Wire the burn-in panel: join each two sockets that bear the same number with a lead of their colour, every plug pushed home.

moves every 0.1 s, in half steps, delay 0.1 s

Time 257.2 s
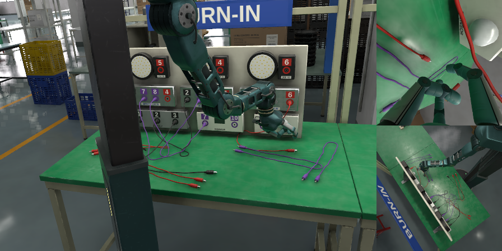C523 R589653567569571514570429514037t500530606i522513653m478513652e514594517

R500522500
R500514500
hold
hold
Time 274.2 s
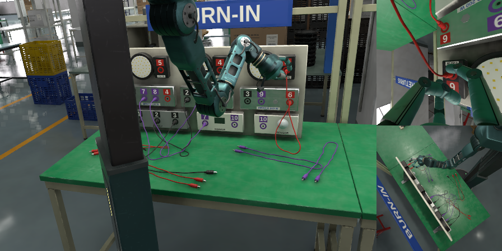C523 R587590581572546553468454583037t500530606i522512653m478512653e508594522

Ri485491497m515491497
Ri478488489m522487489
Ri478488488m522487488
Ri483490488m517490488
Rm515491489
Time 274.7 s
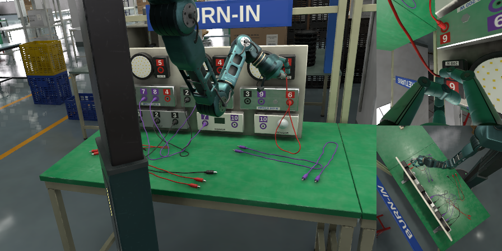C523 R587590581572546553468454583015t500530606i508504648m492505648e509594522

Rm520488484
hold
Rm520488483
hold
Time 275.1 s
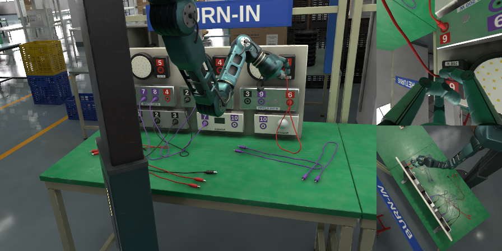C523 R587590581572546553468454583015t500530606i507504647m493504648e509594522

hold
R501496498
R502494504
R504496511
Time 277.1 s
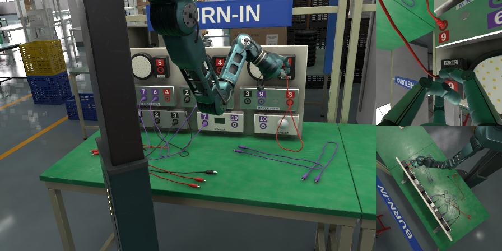C523 R588589582572546553468454583014t500530606i507504646m493504646e509593523

R499498494i481489485
Ri497499502m503498501
Ri515509506m485509506
hold
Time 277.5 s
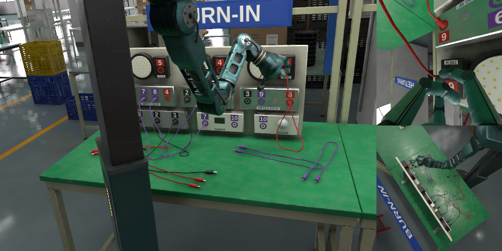C523 R588589582572546552468454583016t500530606i508505648m492505649e509593523

R498500499
hold
R500500503i502501501
hold
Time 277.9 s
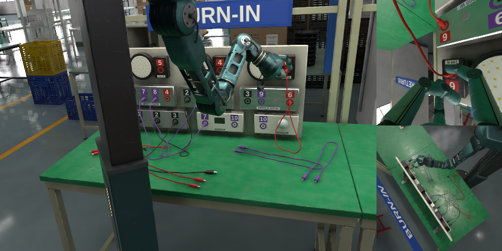C523 R588589581572546552469454583036t500530606i521512652m479512652e509593523

hold
hold
R500500500
hold
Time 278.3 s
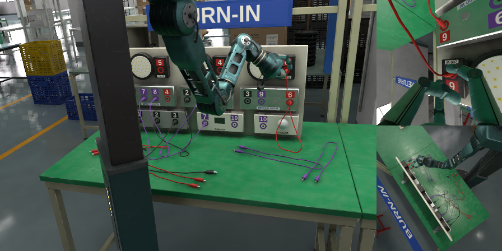C523 R588589581572546552469454583037t500530606i522513653m478513652e509593523

hold
hold
hold
hold
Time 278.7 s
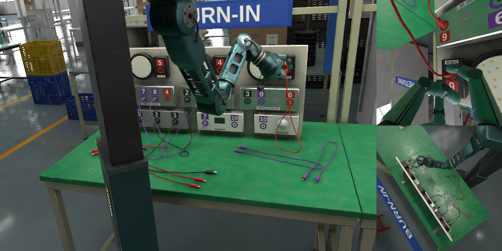C523 R588589582572546552469454583037t500530606i522513653m478513652e509593523

R480488487
R460476470
R449472446
R445482428500496503500
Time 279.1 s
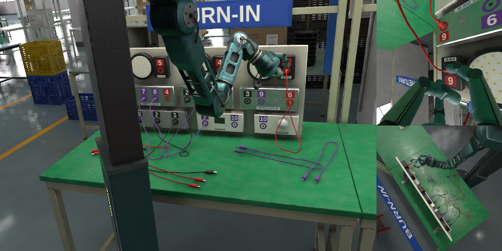C523 R582586578572546553468454583037t500530606i522513653m478513652e507594522

R447516429503484512500
R449554442507470523500
R453578462507460533500
R455588479504456537500
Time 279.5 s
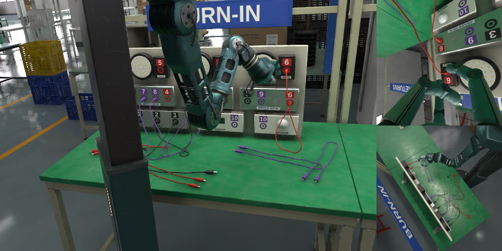C523 R569594564553553566461446575037t500530606i522513653m478513652e500601506

R456592491501454537500
R457594493500452538500
R455594495497452539500
R457592496493452538500
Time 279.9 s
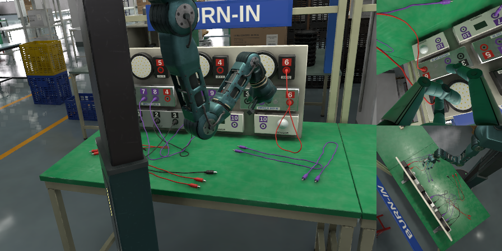C523 R560612563517562577455435562037t500530606i522513653m478513652e498603499

R458592497488452537500
R461588504485452534500
R465580521482450529500
R472566542481448523500
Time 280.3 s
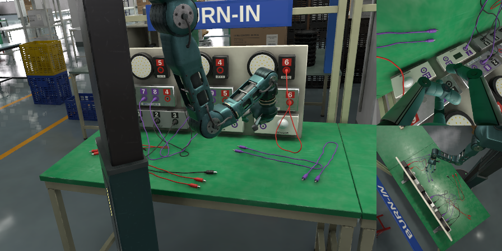C523 R550631563473567570453428551037t500530606i522513653m478513652e502602499

R480546563482452516500
R488528575483456509500
R497514572486464504500
R498506557490474502500
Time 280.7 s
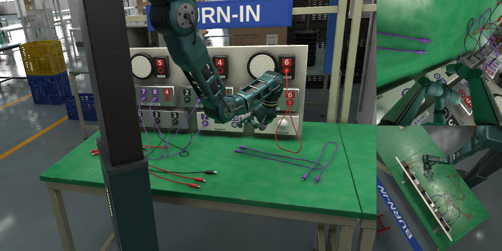C523 R546640576445569546444428542037t500530606i522513653m478513652e515595513

R498502532494488501500
hold
hold
R501500498
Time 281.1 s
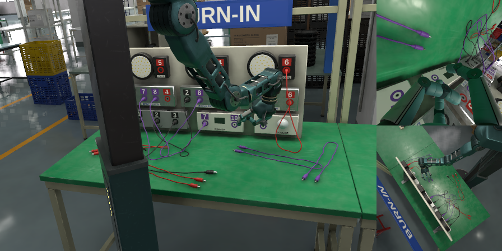C523 R545640581441570539442429539037t500530606i522513653m478513652e520589521

hold
hold
R500510500e498510499
R500526500e498526499
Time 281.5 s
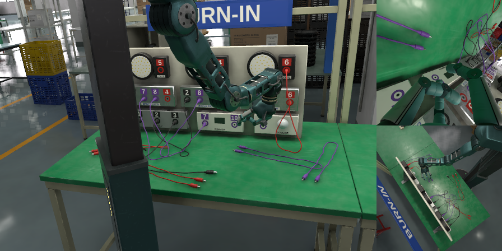C523 R545640581441571539442429539037t500530606i522513653m478513652e520589521

R498536499e498538499
R500534500e500538500
R500522500e500524500
hold
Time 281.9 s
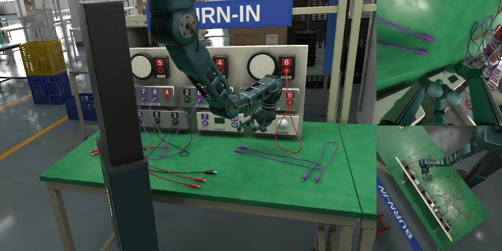C523 R545648581441570539442429540037t500530606i522513653m478513652e520596521

hold
hold
hold
hold
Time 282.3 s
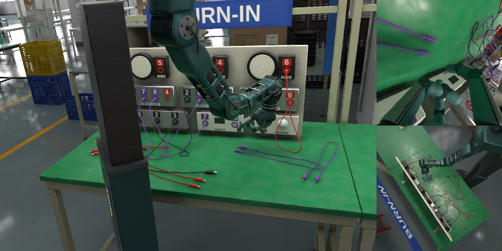C523 R545648581441571539442429539037t500530606i522513653m478513652e520597521

R500516500
R500532500
R500538500
R500532500
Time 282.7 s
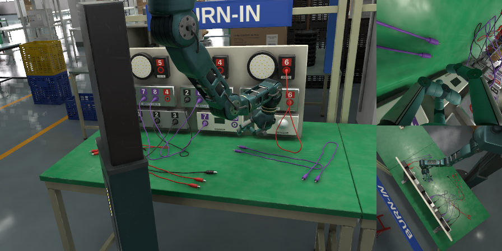C523 R545653581441570539442429539037t500530606i522513653m478513652e520596521

R500522500
R500514500
hold
R500502500
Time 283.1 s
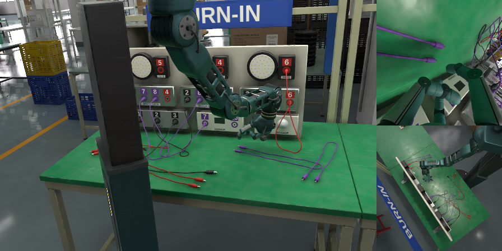C523 R545656581441570539442429539037t500530606i522513653m478513652e520596521

hold
hold
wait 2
R501512496
R502526491
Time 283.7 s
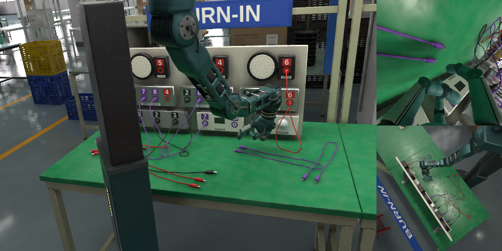C523 R545657581441571539442429540037t500530606i522513653m478513652e520596521

R503536490
R505540491500502500500
R504536495
R501528498
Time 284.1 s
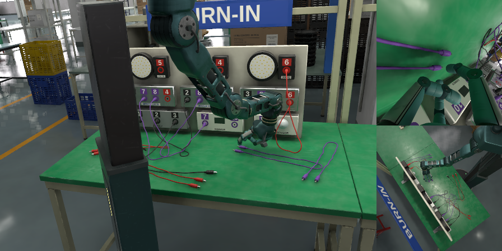C523 R546665579441570540442429540037t500530606i522513653m478513652e522596521

R500518500
R500512500
hold
hold
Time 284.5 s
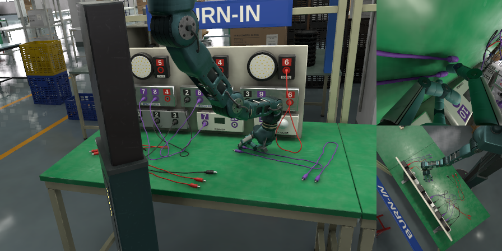C523 R546668579441570540442429540037t500530606i522513653m478513652e522595522

hold
hold
Ri492495500m509495500
Ri480489492m520488491
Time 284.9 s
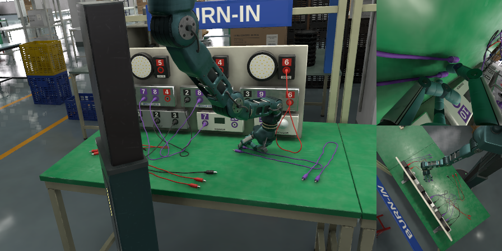C523 R546668579441570540442429540035t500530606i521512653m479512653e522595522

Ri478487487m522487487
Ri478487486m522488486
Ri479488484m521488484
hold
